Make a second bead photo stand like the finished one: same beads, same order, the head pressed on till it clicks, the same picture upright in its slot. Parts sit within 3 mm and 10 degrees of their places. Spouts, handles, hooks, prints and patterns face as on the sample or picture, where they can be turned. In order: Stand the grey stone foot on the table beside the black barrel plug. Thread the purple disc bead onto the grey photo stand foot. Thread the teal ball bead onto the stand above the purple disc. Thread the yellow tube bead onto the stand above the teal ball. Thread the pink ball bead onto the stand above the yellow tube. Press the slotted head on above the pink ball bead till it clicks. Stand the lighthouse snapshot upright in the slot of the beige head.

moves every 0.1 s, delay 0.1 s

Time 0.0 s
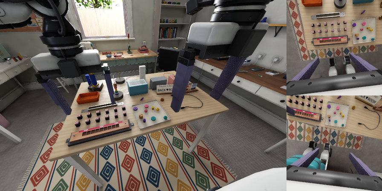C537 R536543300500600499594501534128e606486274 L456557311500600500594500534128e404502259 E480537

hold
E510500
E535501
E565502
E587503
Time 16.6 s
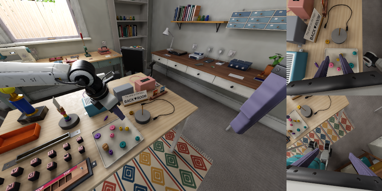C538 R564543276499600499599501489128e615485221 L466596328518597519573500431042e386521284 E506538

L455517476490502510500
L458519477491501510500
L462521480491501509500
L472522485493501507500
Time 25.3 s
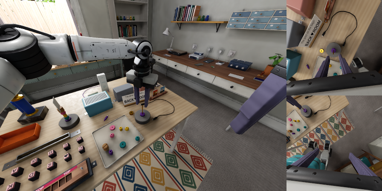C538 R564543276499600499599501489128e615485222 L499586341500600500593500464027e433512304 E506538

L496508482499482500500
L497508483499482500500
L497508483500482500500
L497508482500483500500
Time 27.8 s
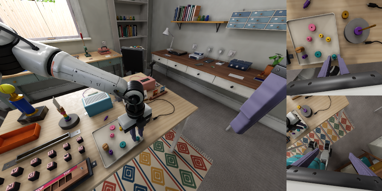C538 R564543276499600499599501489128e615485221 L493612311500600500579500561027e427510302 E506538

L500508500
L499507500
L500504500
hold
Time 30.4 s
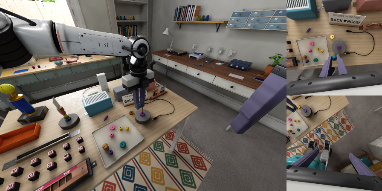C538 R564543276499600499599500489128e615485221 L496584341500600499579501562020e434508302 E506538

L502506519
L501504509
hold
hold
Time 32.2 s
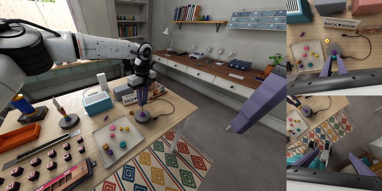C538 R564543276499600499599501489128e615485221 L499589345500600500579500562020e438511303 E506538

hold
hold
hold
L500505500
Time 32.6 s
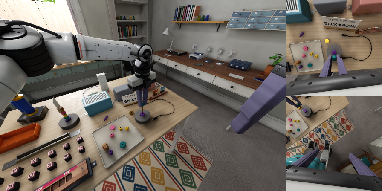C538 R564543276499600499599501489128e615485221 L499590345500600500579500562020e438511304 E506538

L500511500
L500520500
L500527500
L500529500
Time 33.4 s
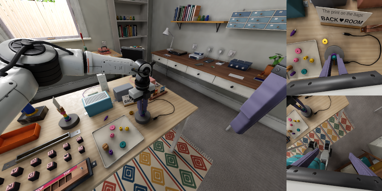C538 R564543276499600499599501489128e615485221 L499606345500600500579500562020e438519306 E506538

hold
hold
hold
hold
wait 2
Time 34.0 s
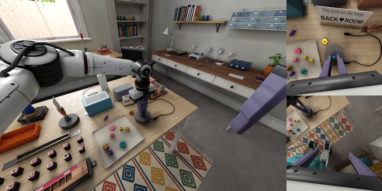C538 R564543276499600499599501489128e615485221 L499606345500600500579500562032e438519306 E506538

L500499500
L500495500e500494498
L500487500
L500475500
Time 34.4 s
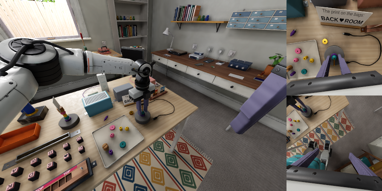C538 R564543276499600499599501489128e615485221 L499604345500600500579500562032e438517306 E506538

L499465500
L495460496500498500500
L488463491500496500496
L477485483500491500500
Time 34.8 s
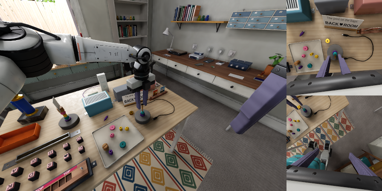C538 R564543276499600499599501489128e615485222 L497588343500600500577500564032e434509303 E506538

L467509476500487500500e463489490
L462521473500486500500e460493489
L462522472499486500500e461497488
L465523475499487500500
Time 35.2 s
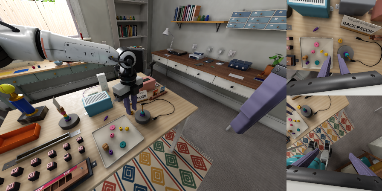C538 R564543276499600499599501489128e615485221 L481594332500600501562499578028e417506298 E506538

L470525478499488500500
L478527484499491500500
L486526489500495501500
L492522494500498501500
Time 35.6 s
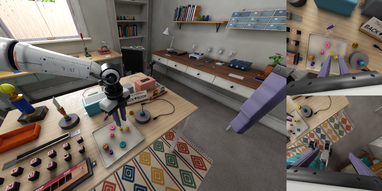C538 R564543276499600499599501489128e615485221 L471605325500600500551500586028e408509296 E506538

L497515498500499500500
L499508499
L500502500
hold
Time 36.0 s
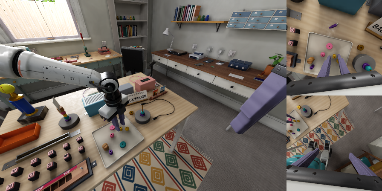C538 R564543276499600499599501489128e615485221 L470609324500600500550500587028e408511296 E506538

hold
L500504500
L500508500
L500510500
L500509500
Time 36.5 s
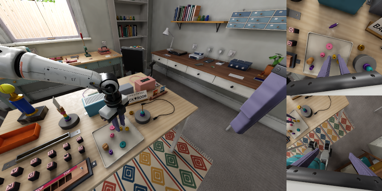C538 R564543276499600499599501489128e615485221 L470612324500600500550500586028e408512297 E506538

hold
L500502500
hold
L500500500499500500472
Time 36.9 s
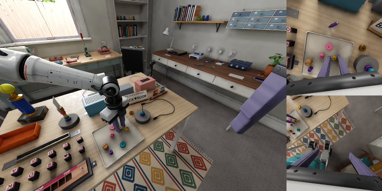C538 R564543276499600499599501489128e615485221 L470614324500600500550500586028e408513297 E506538

hold
L500500500500500500500
hold
hold
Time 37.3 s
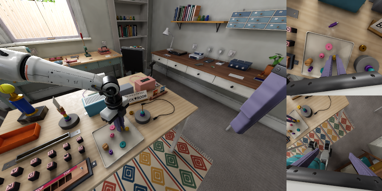C538 R564543276499600499599501489128e615485221 L470614324500600500550500587014e408513297 E506538

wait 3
L500494500
L500486500
L500473500
L501462500
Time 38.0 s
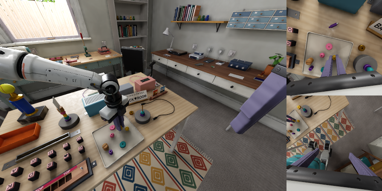C538 R564543276499600499599501489128e615485221 L470609324500600500550500586014e407510296 E506538

L503454502
L507451506
L517457515
L528468523
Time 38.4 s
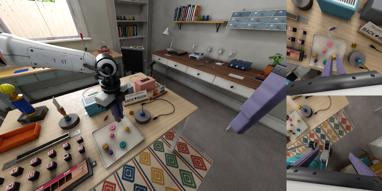C538 R564543276499600499599501489128e615485222 L473589326500600500550500587014e409504293 E506538

L536483529
L540494532e547502516
L538501531
L533504528
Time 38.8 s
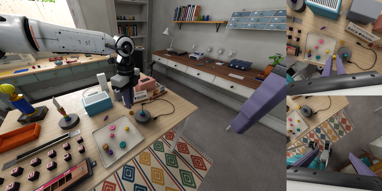C538 R564543276500600499599500489128e615485221 L488583339500600499550501586014e429505300 E506538

L523506520
L514506512
L506504506
hold
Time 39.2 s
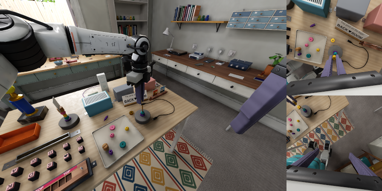C538 R564543276499600499599500489128e615485221 L497584346500600499550501586014e437508302 E506538

hold
hold
hold
L501500499
L502501498
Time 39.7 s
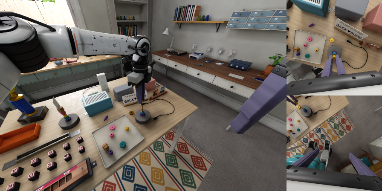C538 R564543276499600499599501489128e615485221 L497585346500600500550500587014e437508302 E506538

L504501498
L504502498
L503503498
L502504498
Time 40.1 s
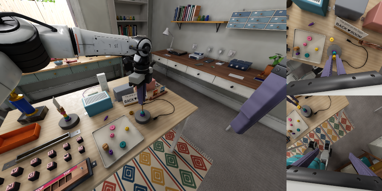C538 R564543276499600499599501489128e615485221 L499586345500600500550500587014e438509302 E506538

L501504499
L500505500
L499505501
L499504501
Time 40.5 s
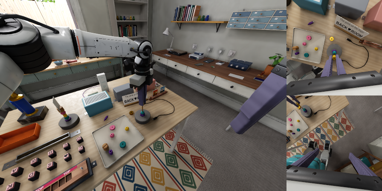C538 R564543276499600499599501489128e615485221 L499588345500600500550500586014e438509303 E506538

L500502500
hold
hold
L500506500
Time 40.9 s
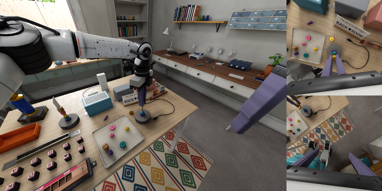C538 R564543276499600499599501489128e615485221 L499588345500600500550500587014e438510303 E506538

L500513500
L500522500
L500526500
L500522500
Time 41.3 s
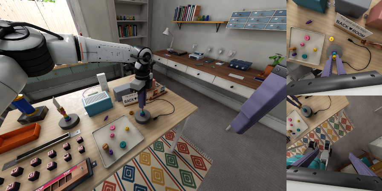C538 R564543276499600499599501489128e615485221 L499595345500600499550500587014e438514304 E506538

L500512500501500500511
L500505500
hold
hold
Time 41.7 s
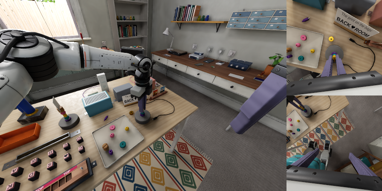C538 R564543276499600499599501489128e615485222 L499600345500600500550500587014e438515305 E506538

hold
L500500500
L500499500
L500494500
L500486500
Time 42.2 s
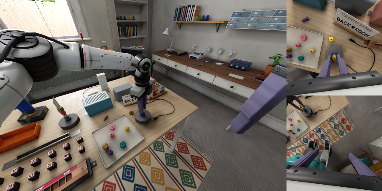C538 R564543276499600499599501489128e615485221 L499600345500600500550500587025e438514305 E506538

L500473500
L497465497500500500511e497481493
L484476487500501500500e481480491
L469494476499502500500
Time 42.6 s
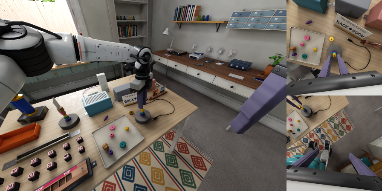C538 R564543276499600499599501489128e615485221 L498588344500600501550499586025e434507302 E506538

L461509470499503500500
L460516468500503501500
L460519468500503501500
L460519469499502500500
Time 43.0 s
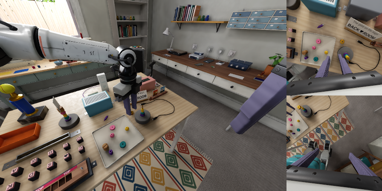C538 R564543276499600499599501489128e615485221 L481592331500600501554499584036e414506297 E506538

L461521470499502500500e462504484
L464522472499503500500e467505484
L472524477
L480525484499501501500e481516495
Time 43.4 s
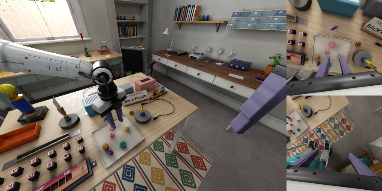C538 R564543276499600499599501489128e615485222 L465602319501600501557499582036e399508290 E506538

L488521492e489519501
L495515497e493514502
L499508499500500500500e499506502
L500503499
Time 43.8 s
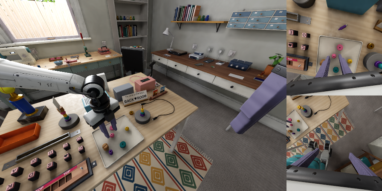C538 R564543276499600499599501489128e615485221 L460610315500600500557500582036e395514290 E506538

hold
hold
L500502500
L500505500
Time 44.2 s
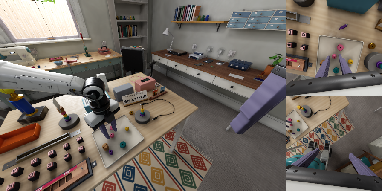C538 R564543276499600499599501489128e615485221 L460611315500600500557500582036e395515291 E506538

L500509500
L500511500
L500510500
L500506500
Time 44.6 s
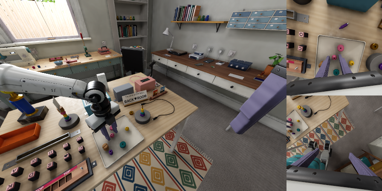C538 R564543276499600499599501489128e615485221 L460615315500600500557500582036e396516292 E506538

L500503500
hold
hold
L500500500500500500464
hold
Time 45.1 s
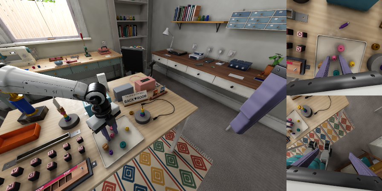C538 R564543276499600499599501489128e615485221 L460615315500600500557500582036e396517292 E506538

hold
hold
hold
hold
L500494500
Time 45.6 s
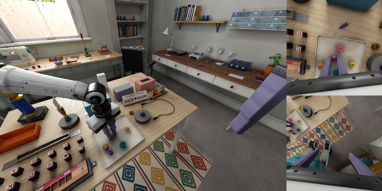C538 R564543276499600499599501489128e615485221 L460615315500600500557500582020e396517292 E506538

L500486500
L501475501
L503465503
L508458507e505481495
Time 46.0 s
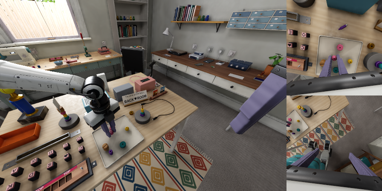C538 R564543276499600499599501489128e615485221 L461605316500600500557500582020e395513290 E506538

L514455512e513479499
L522460519e522482506
L528468525
L534478530
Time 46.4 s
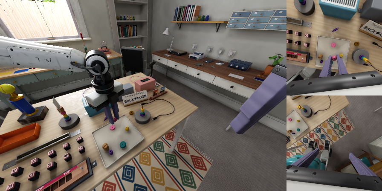C538 R564543276499600499599500489128e615485221 L470588324500600500557500582020e404505292 E506538

L537487533
L538494535
L538499534
L535503531
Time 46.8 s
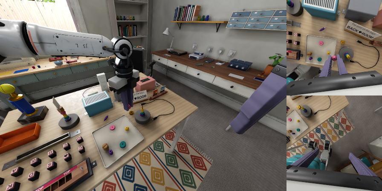C538 R564543276500600500599500489128e615485221 L487584338500600499557501582020e423507300 E506538

L529505527
L521506520
L512505512
L505503506
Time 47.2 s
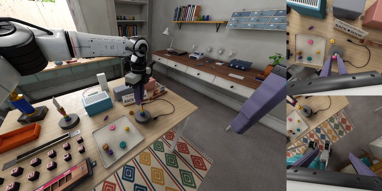C538 R564543276499600499599500489128e615485221 L496586346500600500558501582020e436511303 E506538

hold
hold
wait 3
L501501499
L503501498
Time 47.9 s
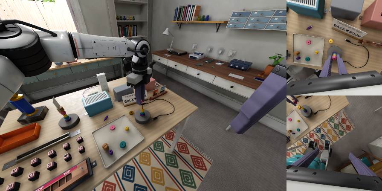C538 R564543276499600499599501489128e615485221 L497586347500600500557500582020e436511303 E506538

L504501497
L504501497
L504502497e503497499
L504503497
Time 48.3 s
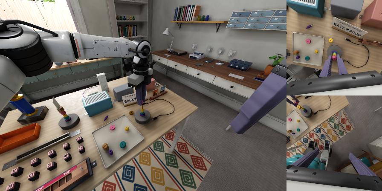C538 R564543276499600499599501489128e615485221 L498587346500600500557500582020e437511303 E506538

L502504498
L500506500
L499506501
L500504500
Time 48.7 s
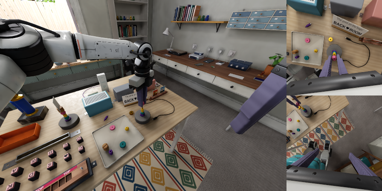C538 R564543276499600499599501489128e615485221 L499589345500600500557500582020e437511304 E506538

L500502500
L500501500
hold
hold
L500504500
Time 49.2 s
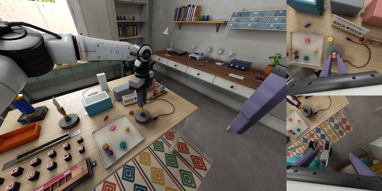C538 R564543276499600499599501489128e615485221 L499590345500600500557500582020e437512304 E506538

L500508500
L500512500
L500513500
L500511500
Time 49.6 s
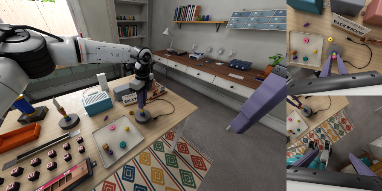C538 R564543276499600499599501489128e615485221 L499594345500600500557500582020e437514304 E506538

L500507500500500500512
L500503500
L500501500
hold
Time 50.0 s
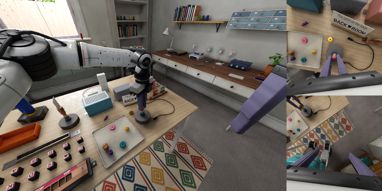C538 R564543276499600499599501489128e615485221 L499596345500600500557500582020e437515305 E506538

hold
hold
L500499500
L500494500
L500487500
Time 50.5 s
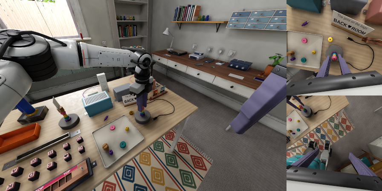C538 R564543276499600499599501489128e615485221 L499596345500600500558500582032e437514305 E506538

L498476498
L493471493500500500505
L482483481
L471500468e461486489
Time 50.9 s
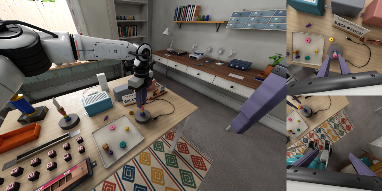C538 R564543276499600499599501489128e615485221 L497586343500600500557500582032e432509302 E506538

L465510463e457490487
L465513463e458494486
L465514463
L465513463
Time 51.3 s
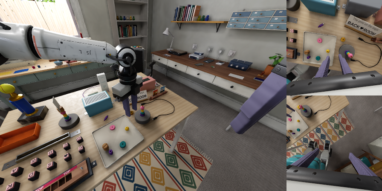C538 R564543276499600499599501489128e615485221 L482590327500600501558499582037e413505296 E506538

L466513463
L466514463
L467515464e466505480
L470517467e470506481
